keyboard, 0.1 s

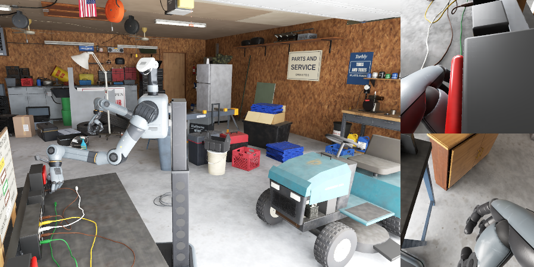R -733 471 1925, 43 89 -17, -90 43 -7, 11, tips 17 27 107, 26 65 109, 6 44 75, -13 40 67. L -823 672 1394, -44 90 0, -72 -35 60, 0, tips 12 -36 107, 25 -59 110, 6 -45 64, -14 -42 57. Base. Camera 1597, 0 24 97, 100 -1 0

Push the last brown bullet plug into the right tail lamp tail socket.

L> d1 r1 z3 thumb 0 3 0 index 1 -3 0 ring 0 0 1
